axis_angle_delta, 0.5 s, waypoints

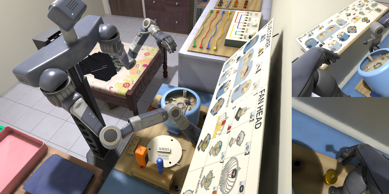R 660 -10 75, 2 14 -99, 98 -18 0, 57, tips 15 11 124, 24 83 125, 7 83 125, -10 40 66, -21 39 60. L 363 359 313, 50 -36 -79, -64 46 -62, 96, tips 15 12 123, 21 -106 124, 4 -106 125, -13 -107 122, -28 -104 102. Base. Camera 758 -603 1003, -37 60 -71, 90 42 -10

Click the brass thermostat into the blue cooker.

right position: 0.1 0.2 -3.7; rotation: -0.59 0.76 -0.29 0.1; gripper: 3.9; thumb: 0.0 0.9 0.0; index: 0.0 -1.0 0.0; middle: 0.0 -1.0 0.0; ring: 0.0 0.0 0.0; little: 0.0 0.0 0.0
base: 0.0 0.0 0.0
